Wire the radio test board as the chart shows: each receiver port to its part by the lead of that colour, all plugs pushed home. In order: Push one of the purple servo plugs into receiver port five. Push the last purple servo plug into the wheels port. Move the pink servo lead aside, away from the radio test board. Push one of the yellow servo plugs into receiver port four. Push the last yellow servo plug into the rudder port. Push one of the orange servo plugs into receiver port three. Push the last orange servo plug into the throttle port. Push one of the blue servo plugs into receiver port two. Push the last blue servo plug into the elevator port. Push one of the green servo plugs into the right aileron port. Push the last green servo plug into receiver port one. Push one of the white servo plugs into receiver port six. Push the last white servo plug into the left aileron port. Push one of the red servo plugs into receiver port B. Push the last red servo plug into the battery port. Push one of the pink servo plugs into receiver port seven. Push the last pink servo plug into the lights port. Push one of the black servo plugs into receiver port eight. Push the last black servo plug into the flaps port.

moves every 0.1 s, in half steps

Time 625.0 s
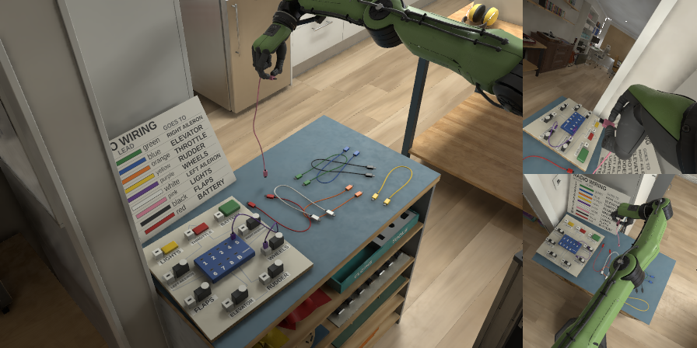C541 R499662525489596475432474431002t517534606i519558609m506544564r490542557e566617504

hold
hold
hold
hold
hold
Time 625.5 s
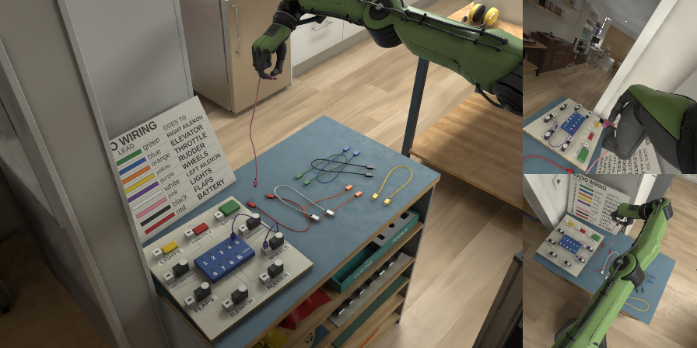C541 R499662525489596475432474431002t517534606i519558609m506544564r490542557e566617504

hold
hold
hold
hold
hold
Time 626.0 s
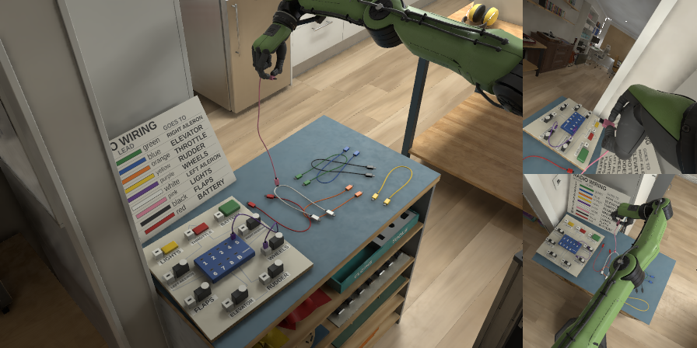C541 R499662525489596475432474431002t517534606i519558609m506544564r490542557e566617504

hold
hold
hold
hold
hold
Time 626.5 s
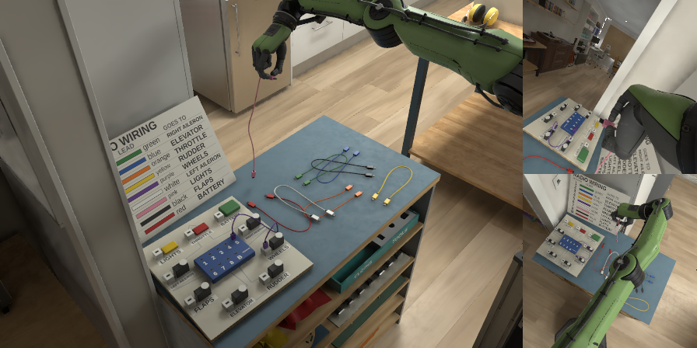C541 R499662525489596475432474431002t517534606i519558609m506544564r490542557e566617504

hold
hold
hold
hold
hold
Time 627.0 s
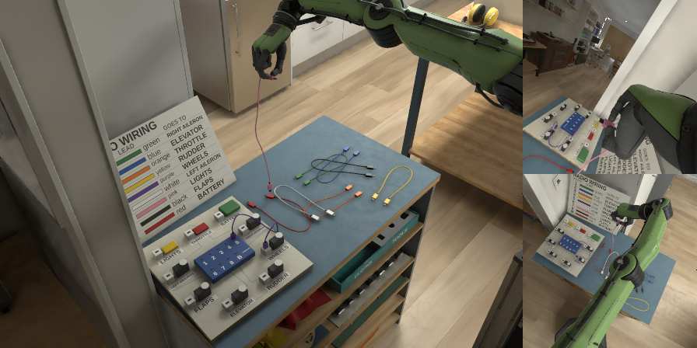C541 R499662525489596475432474431002t517534606i519558609m506544564r490542557e566617504

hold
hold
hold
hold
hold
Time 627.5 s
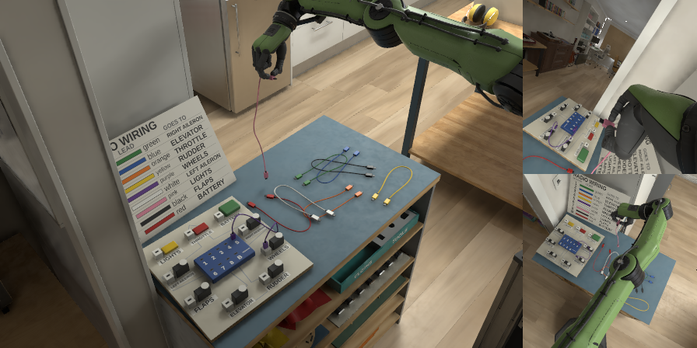C541 R499662525489596475432474431002t517534606i519558609m506544564r490542557e566617504

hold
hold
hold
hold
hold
